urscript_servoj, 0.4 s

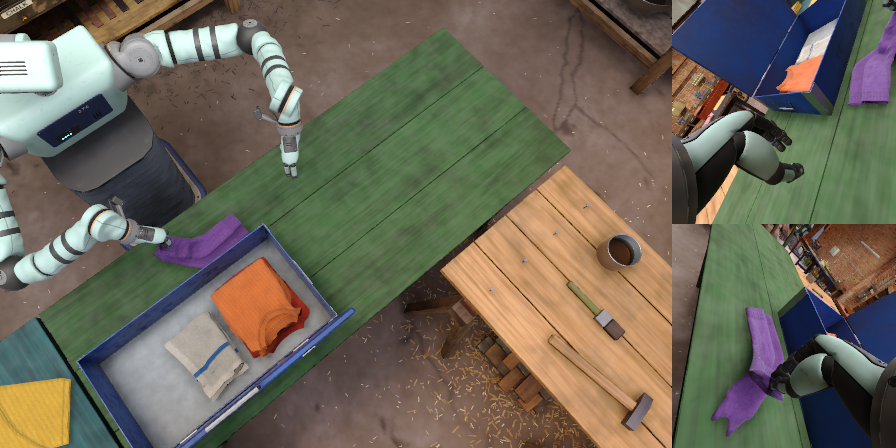R joints 69 39 -44 116 82 -97 60, 498 -16 98, 1 0 -100, 70 71 1, 0, tips 12 32 105, 17 41 105, 3 39 106. L joints 55 81 -20 92 118 -87 16, 573 373 192, 0 0 -100, -85 52 0, 28, tips 13 -19 104, 18 -60 106, 4 -60 106. Torso joints 158. Base. Camera 1084 82 1470, -23 21 -95, 63 77 2
servoj([1.1996, 0.6845, -0.7654, 2.0217, 1.4362, -1.6930, 1.0546]) # right
rq_move(255) # right
set_thumb([0.012, 0.032, 0.105]) # right
set_index([0.017, 0.041, 0.105]) # right
set_middle([0.003, 0.039, 0.106]) # right
servoj([0.9663, 1.4144, -0.3418, 1.6135, 2.0587, -1.5132, 0.2851]) # left
rq_move(165) # left
set_thumb([0.013, -0.019, 0.104]) # left
set_index([0.018, -0.060, 0.106]) # left
set_middle([0.004, -0.060, 0.106]) # left
set_torso([0.158])
set_base([0.000, 0.000, 0.0000])

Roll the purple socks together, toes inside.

servoj([1.1166, 0.7155, -0.7490, 2.0509, 1.3764, -1.6308, 0.9950]) # right
set_thumb([0.016, 0.055, 0.094]) # right
set_index([0.016, 0.026, 0.098]) # right
set_middle([0.004, 0.032, 0.101]) # right
set_index([0.017, -0.060, 0.106]) # left
